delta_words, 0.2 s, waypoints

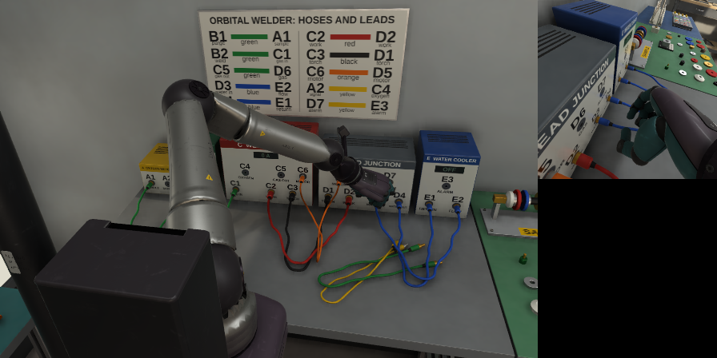R 245 668 965, 9 90 43, 98 0 -21, 7, tips 17 32 106, 18 63 108, 7 44 74, -10 40 66, -21 39 60. Base. Camera 761, -3 53 85, 100 5 0

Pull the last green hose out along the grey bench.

R left 22 up 31 near 33 tipaway 0 open 1t500500500i500500500m500500500r500499499l500500500 B500500500
